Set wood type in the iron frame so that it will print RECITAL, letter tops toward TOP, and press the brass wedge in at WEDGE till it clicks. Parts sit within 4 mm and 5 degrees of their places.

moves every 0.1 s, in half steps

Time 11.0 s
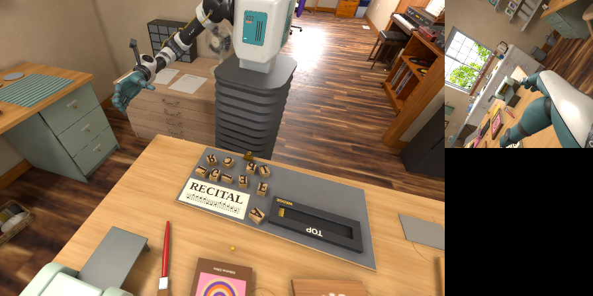C545 R431590400554500416417514446096t515488623i521606624m504606625r487607622l472604602e444598529

R503496498
R503492498
R503478498e502484499
R503460498e504468499
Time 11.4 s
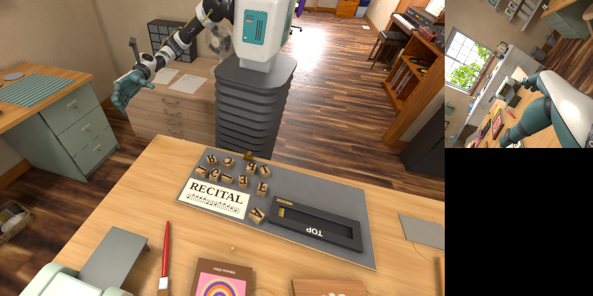C545 R431587400554499416417515446096t515488623i521606624m504606625r487607622l472604602e444597529

R505444496e503454498
R505440496e499448498
R503444498e500452500
R503450498e502454499
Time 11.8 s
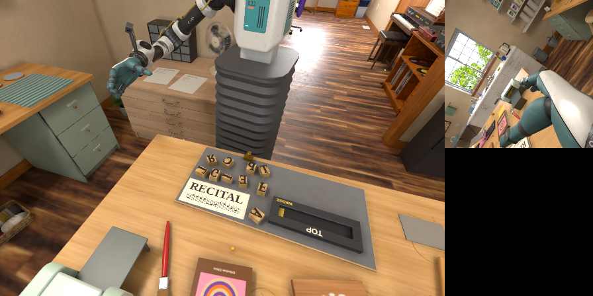C545 R431577400554500416417514446096t515488623i521606624m504606625r487607622l472604602e443587529

R502456496e504460499
R502458496e506464498
R502464496e510468497
R503476498e513480498
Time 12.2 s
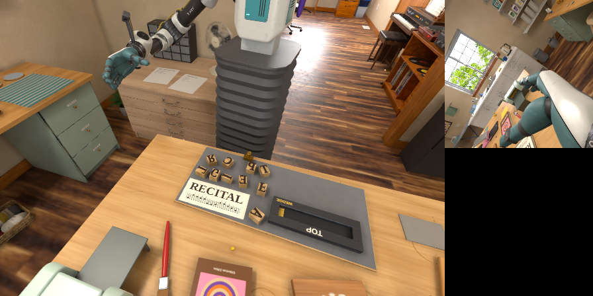C545 R431569400554500416417514446096t515488623i521606624m504606625r487607622l472604602e444579529

hold
hold
hold
hold
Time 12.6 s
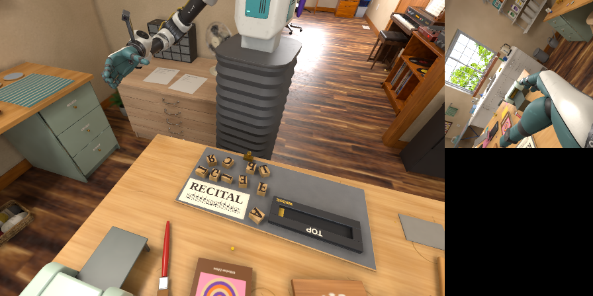C545 R431569400554500416417514446096t515488623i521606624m504606625r487607622l472604602e446578529

hold
hold
B500504501
B499510504
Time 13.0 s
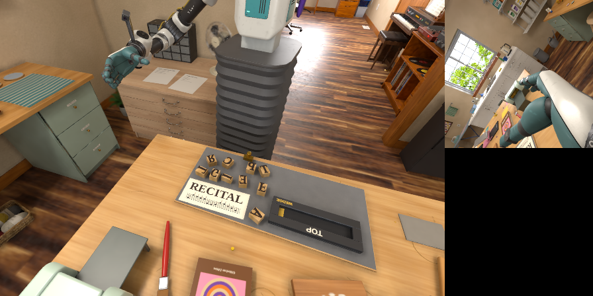C545 R431569400554499416417515446096t515488623i521606624m504606625r487607622l472604602e446578528

B498518506
R510494493 B497524508
B496531510
B495537513
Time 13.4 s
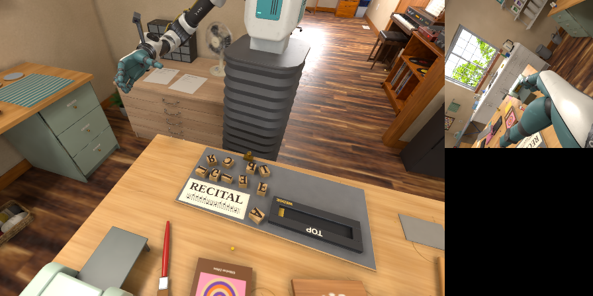C545 R445569393557500418419514444096t515488623i521606624m504606625r487607622l472604602e454578522

B494542515
B494546516
B494551517
B493556519
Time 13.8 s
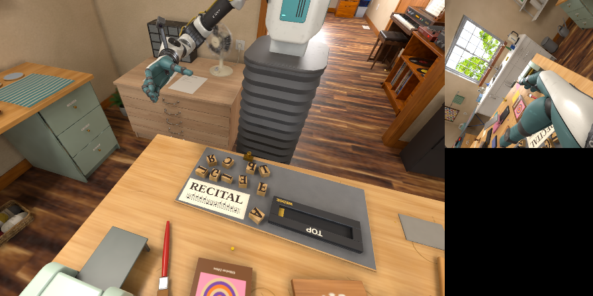C545 R469569381561500421422514440096t515488623i521606624m504606625r487607622l472604602e471578511

B492558520
B491561521
B491563521
B491565522
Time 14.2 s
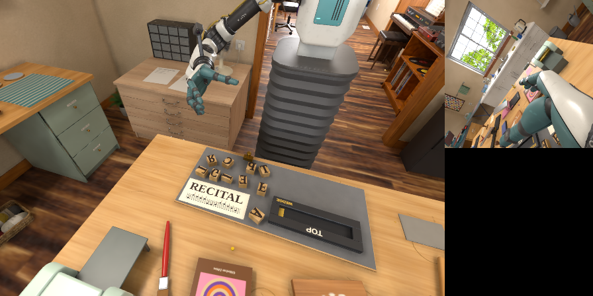C545 R502569367566500425426514435096t515488623i521606624m504606625r487607622l472604602e495578498

B492564522
B492565522
B491564522
B491562521
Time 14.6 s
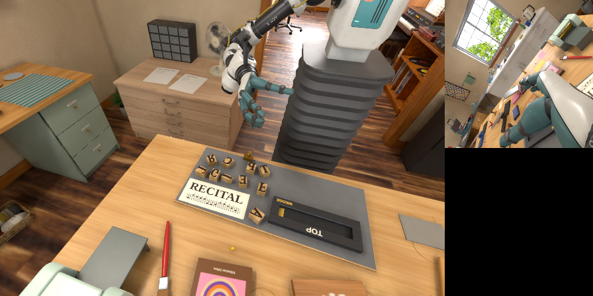C545 R537569355571500429430515430096t515488623i521606624m504606625r487607622l472604602e521578485

B492559520
B493555519
B493552518
B494548516
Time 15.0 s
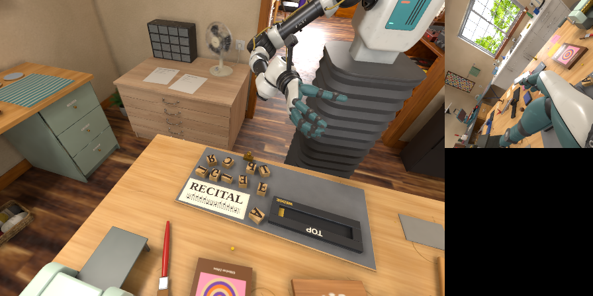C545 R567568347575500433434514426096t515488623i521606624m504606625r487607622l472604602e544578476

B494543515
B495537513
B496531511
B497525508
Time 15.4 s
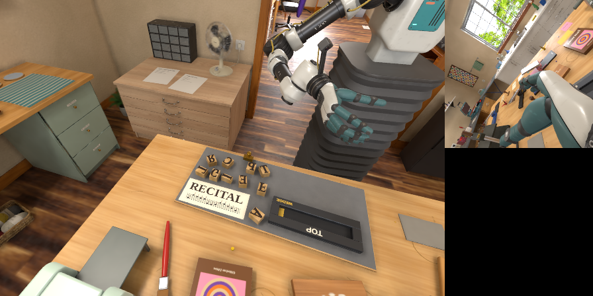C545 R587568343577500436437514424096t515488623i521606624m504606625r487607622l472604602e560578470

B498518506
B499512504
hold
hold
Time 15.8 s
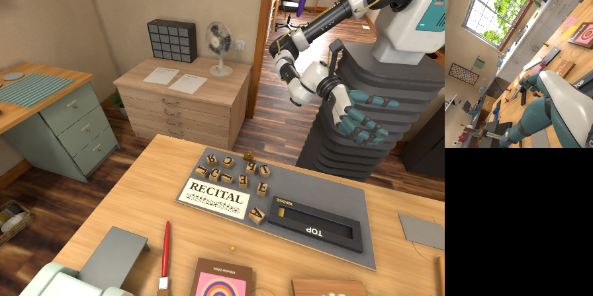C545 R592568342578500437438514423096t515488623i521606624m504606625r487607622l472604602e565578468

hold
hold
hold
hold
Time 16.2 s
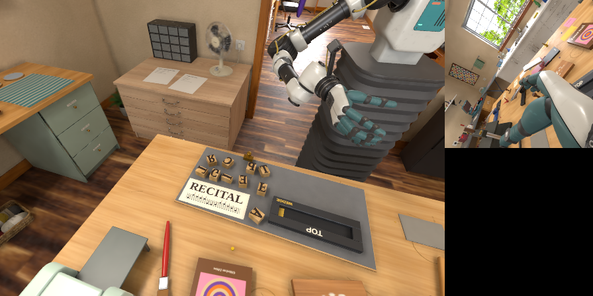C545 R591569342578500437438514423096t515488623i521606624m504606625r487607622l472604602e565578469

hold
hold
hold
hold
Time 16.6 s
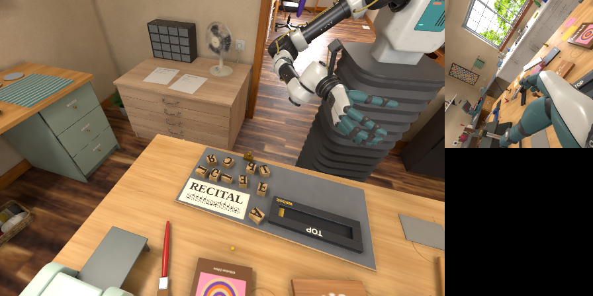C545 R591568342578500437438514423096t515488623i521606624m504606625r487607622l472604602e565578469

Ri499500500m500495500r500499500
Ri497500500m500471496r500482501l500495503
Ri495500500m501446477r501452490l503467506
Ri495500500m502446460r502437461l507440489
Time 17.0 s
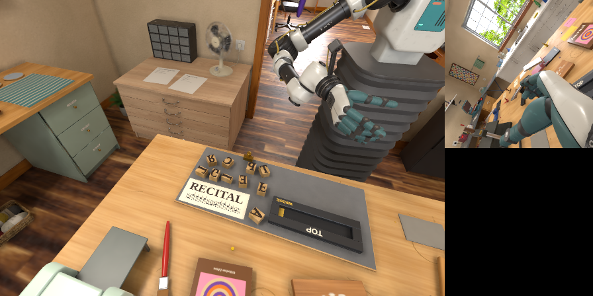C545 R591568342578500437438514423082t515488623i517605624m505564614r488573619l474585609e565578469

Rm502467455r502455449l507441460
Rm501489470r502480459l502468454
Rr501497482l501494468
Rr500499496l501501491
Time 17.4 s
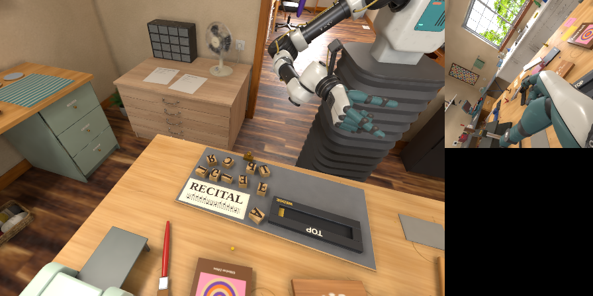C545 R591568342578500437438514423072t515488623i515605624m506544575r490540571l478539562e565578469

Rr500501495l501501496
hold
R503496498500500497500l500500498
R499494496501502494500r500500499l500500499
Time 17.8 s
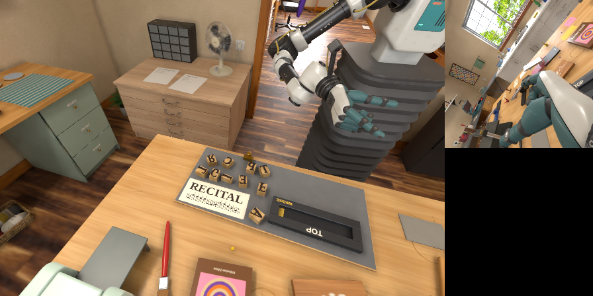C545 R591568342578499437438515423072t515488623i515605624m506544575r490541566l479539560e565578468

R492492493501504492500
R488490491500506487500
R484486489500508483500
R480484487502510479500
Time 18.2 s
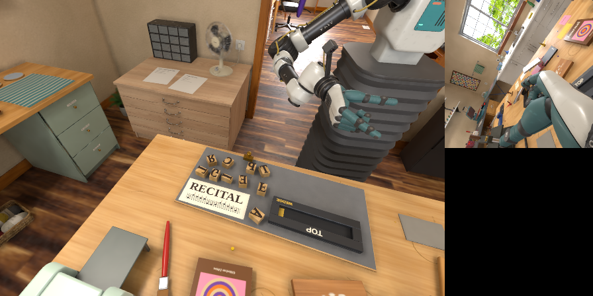C545 R588566340574492434436522426072t515488623i515605624m506544575r490540566l479539560e565578468

R475484486501510474500
R469484486500512470500
R464482485499514466500
R460480483500514463500
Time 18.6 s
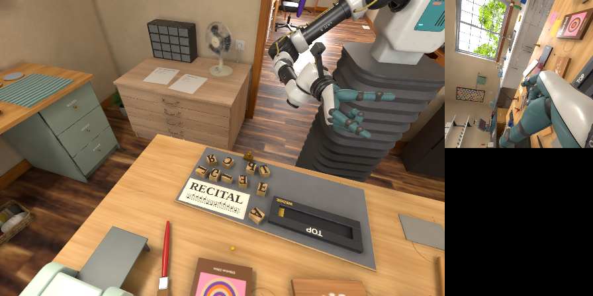C545 R580563338565477428437535431072t515488623i515605624m506544575r490540566l479539560e566579467

R455478484500516457500
R448478484498516454500
R444480485495518451500
R439482486495518446500
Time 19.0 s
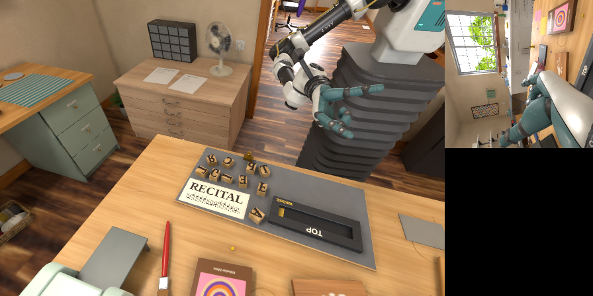C545 R568559335546457422444554437072t515488623i515605624m506544575r490540566l479539560e566580465

R435482487495520444500
R432482489493520440500
R428484491490520437500
R425486494488520434500
